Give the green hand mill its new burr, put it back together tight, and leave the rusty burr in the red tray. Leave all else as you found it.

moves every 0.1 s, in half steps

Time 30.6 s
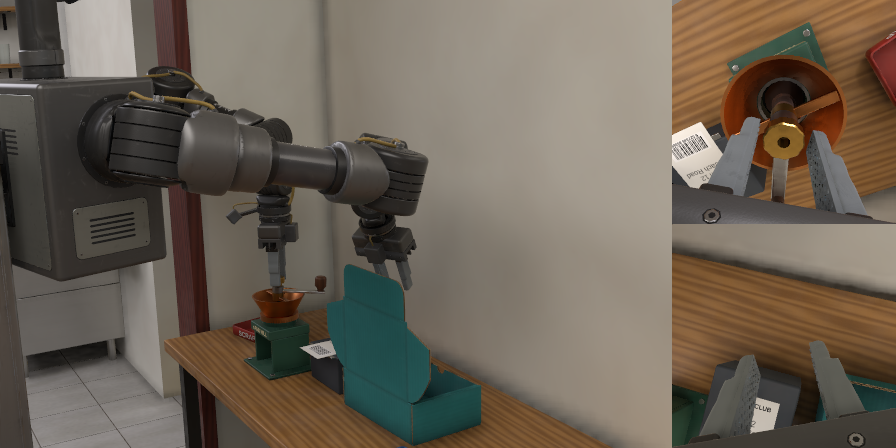C511 R524615673524591535582500443040e518549590 L464617694500600500527500596038e412520710

L498500500500614500500
L500498500500614500500e509466486
L500500500500614500500
L500498500500614500500
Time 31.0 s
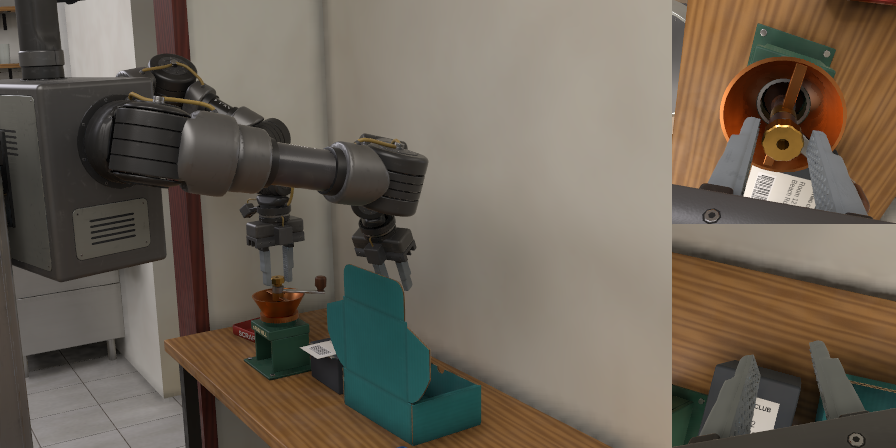C511 R524615673524591535582500443040e518549590 L464617695500600500584500554038e413514707

L500500500500616500500e502492496
L500500498500614500500e498502502
L498500500500614500500
L498500500500616500500e498498502
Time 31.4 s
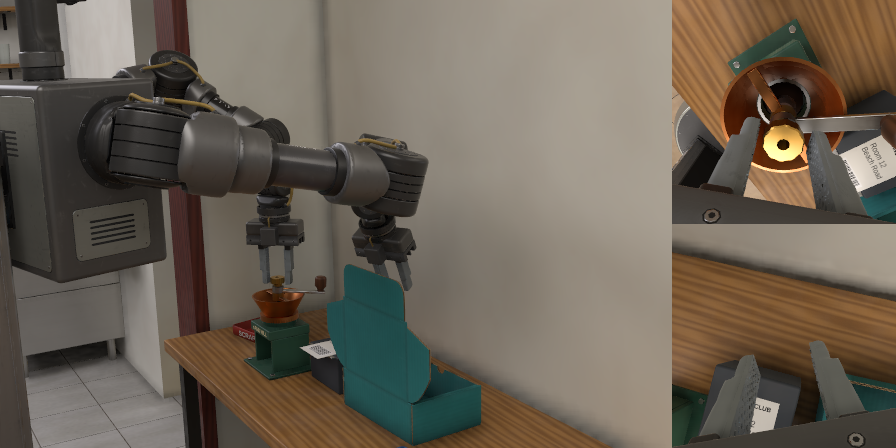C511 R524615673524591535582500443040e518549590 L464617695500600500593500463038e414513706

L500500500500616500500e498504504
L500500500500614500500
L500500500500616500500e500500500
L500498500500614500500
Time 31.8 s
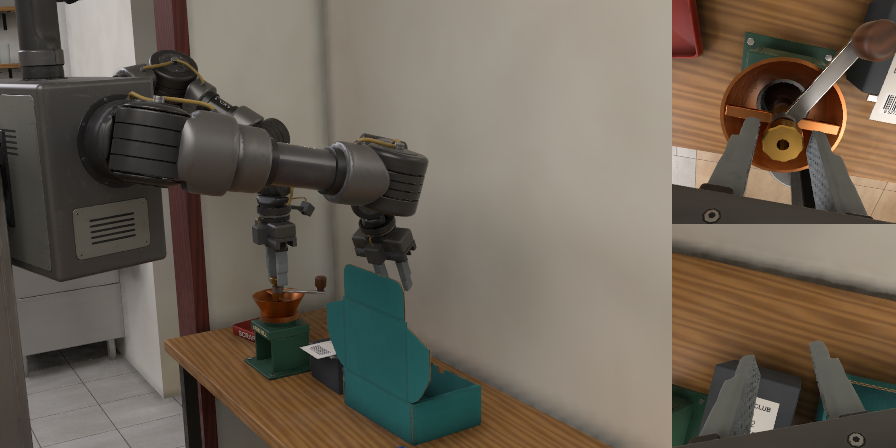C511 R524615673524591535582500443040e518549590 L464617695500600500535500406038e414512706

L500500500500614500500e498502502
L500500500500614500500e496508506
L498500500500616500500
L500498500500616500500e500500500
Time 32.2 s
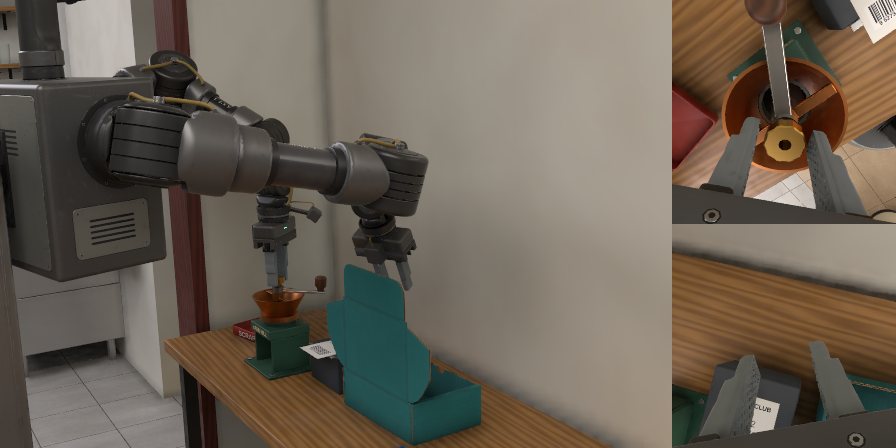C511 R524615673524591535582500443040e518549590 L464617695500600500454500411038e414513707

L500500498500616500500e500502500
L500500500500612500500e500500500
L500500500500614500500e500498500
L500500500500614500500
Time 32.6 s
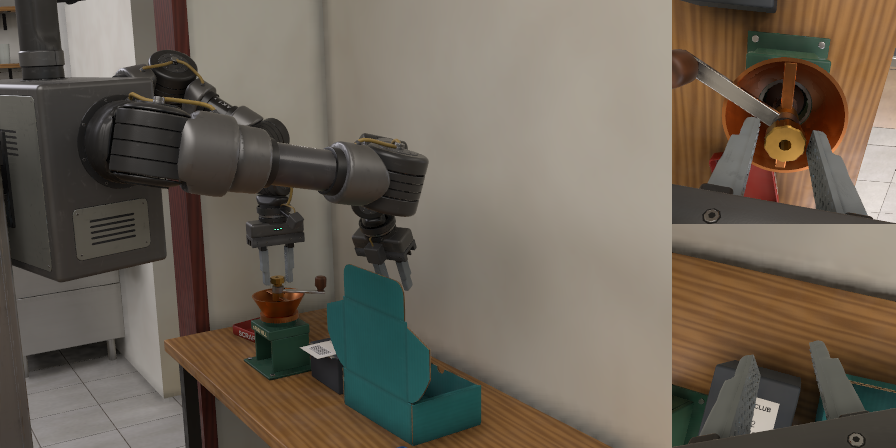C511 R524615673524591535582500443040e518549590 L464617695500600500404500474038e414513707

L498500500500600502500e504488492
L500498500500582502500
L500498500500550500500
L500500500500522500500
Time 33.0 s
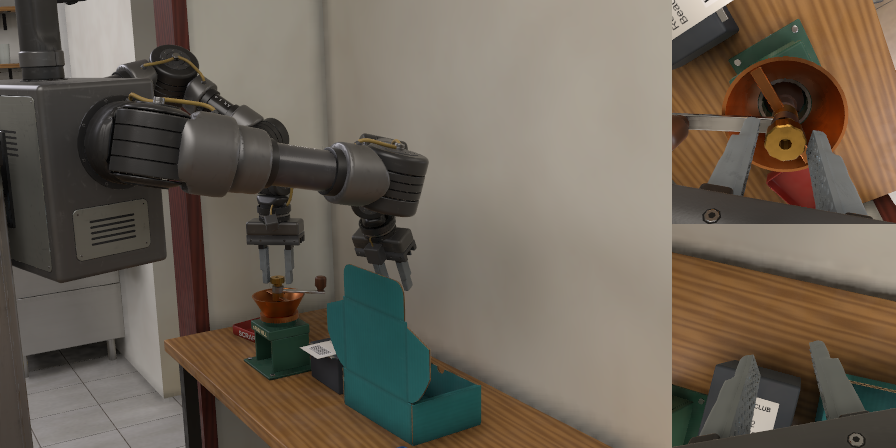C511 R524615673524591535582500443040e518549590 L464617694500600500403500524038e415510705

hold
L500500500500500500462
hold
hold
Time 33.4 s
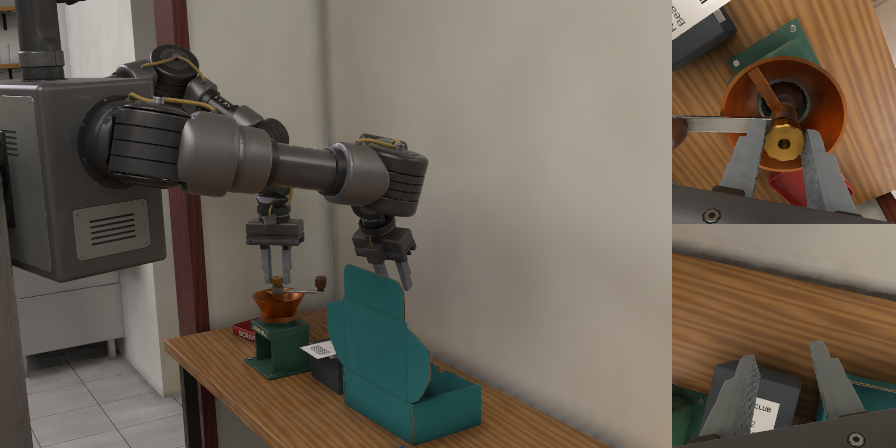C511 R524615673524591535582500443040e518549590 L464617695500600500403500525029e415510705

hold
hold
L500500500500470500500
L500500500500426500500
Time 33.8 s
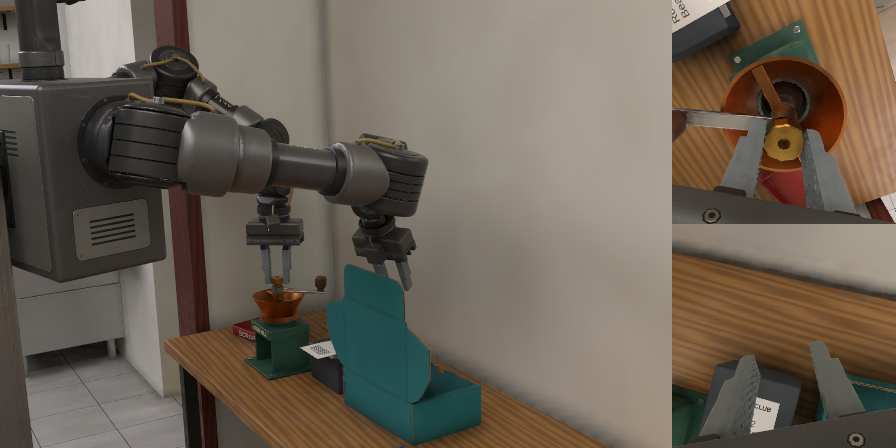C511 R524615673524591535582500443040e518549590 L464617695500600500401499510028e415511705

L500500500500394498500
L500500500500386498500
L502500500500386500500
L502500500500384500500
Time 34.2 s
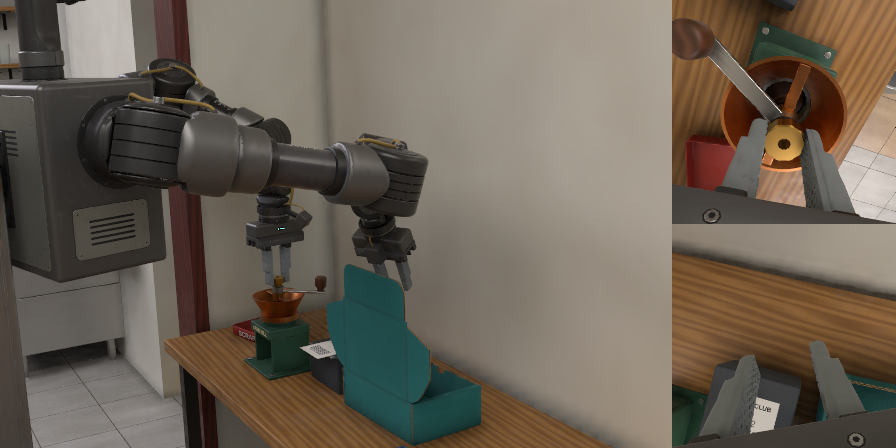C511 R524615673524591535582500443040e518549590 L464617695499600500425500434027e413516708

L502500500500386498500
L502500500500386498500
L502500500500384500500
L502500500500386500500
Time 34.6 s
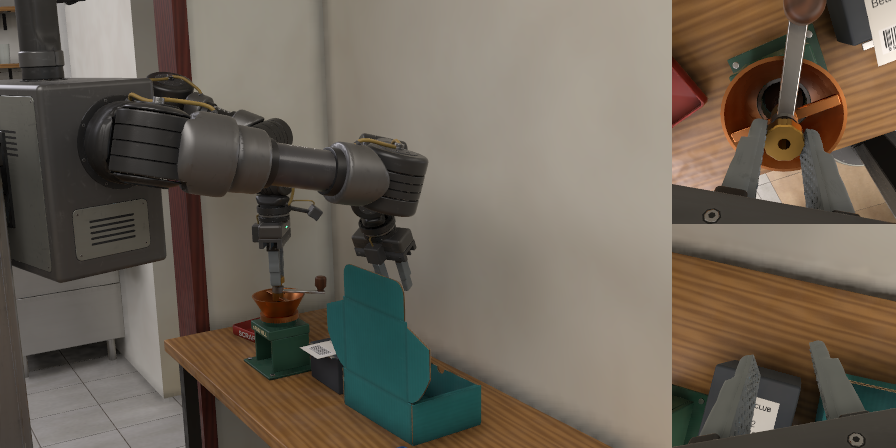C511 R524615673524591535582500443040e518549590 L464617695500600500499500400027e411522711

L502500500500386500500e498504504
L502500500502384500500
L502498500502386500500e502494498
L502498500500386500500e500496500
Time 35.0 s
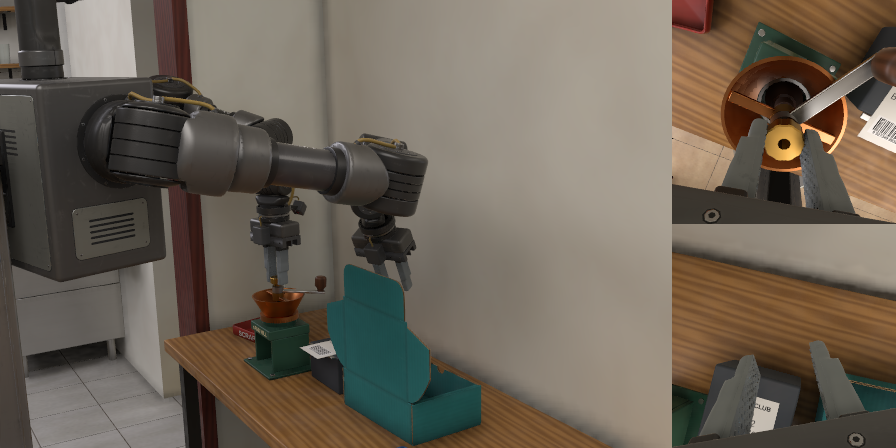C511 R524615673524591535582500443040e518549590 L464617694500600500566500425027e411524711

L502498500500384500500e500494500
L502498500502386500500e500500502
L502498500502386500500e502500498
L502498500500384500500e502492498
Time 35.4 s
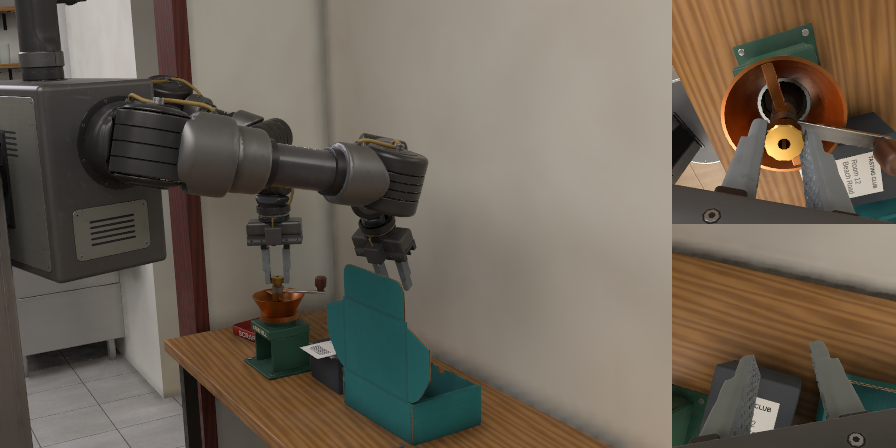C511 R524615673524591535582500443040e518549590 L464617694500600500600500510027e410524711

L500498500500386500500e500496500
L500498500500388500500e502500498
Re502502500 L500498500500386500500e500502500
L500498500500384500500e500498498
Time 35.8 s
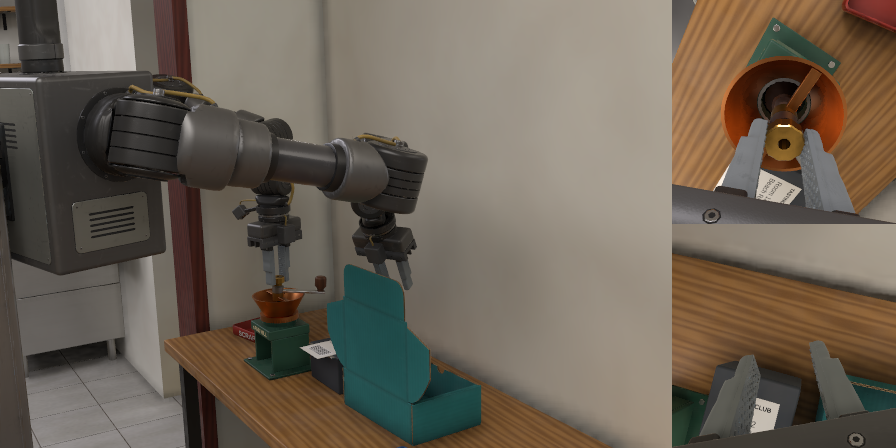C511 R524616673524591535582500443040e518548589 L464617694500600500560500580027e410523711

L500498500500386500500e498502498
Re502496500 L500498500500386500500e500494496
L500498500500386500500
L500498500500386500500e500506502
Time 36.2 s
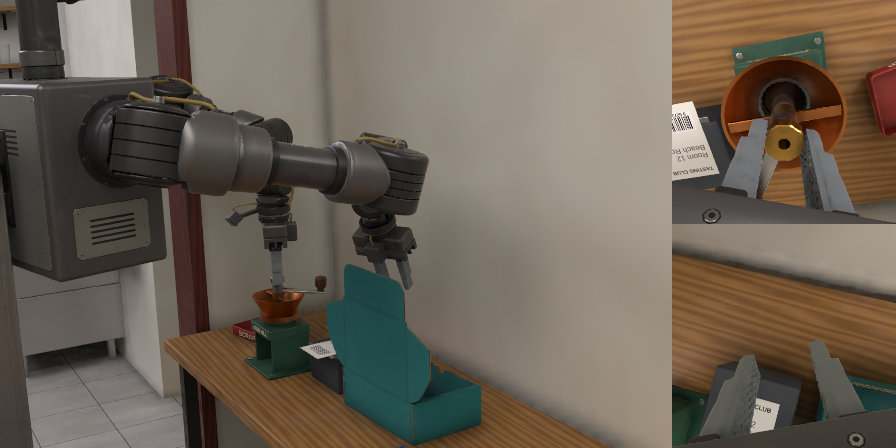C511 R525615673524591535582500443040e518548590 L464617695500600500480500598027e410524711

R498504498 L500498500500400500500e500498500
L500498500500422500500
L500498500500450500500
L500500500500478500500
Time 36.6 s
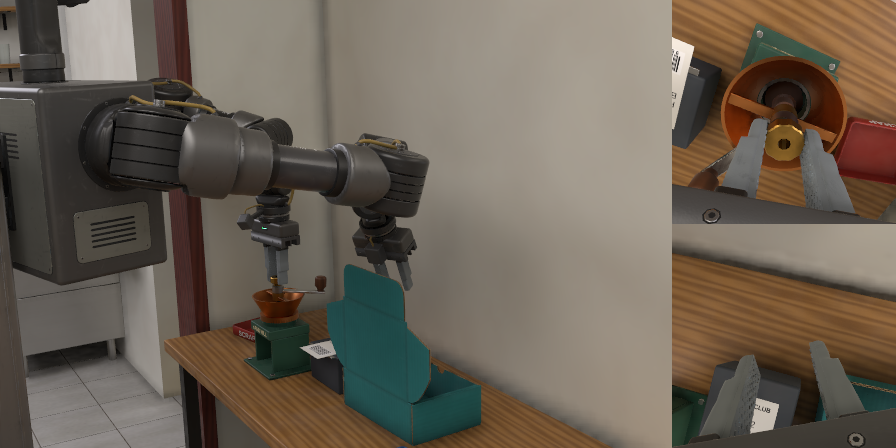C511 R525615673524591535582500443040e519549590 L464617695500600500436500577027e410525712

hold
hold
L500500500500500500511
hold
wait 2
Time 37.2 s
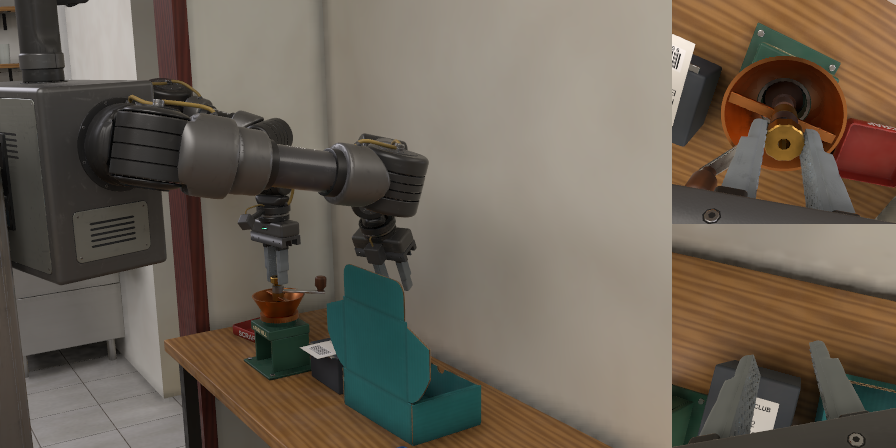C511 R524615673524591535582500443040e518549590 L464617695500600500435500576027e410525712

hold
hold
hold
hold
hold
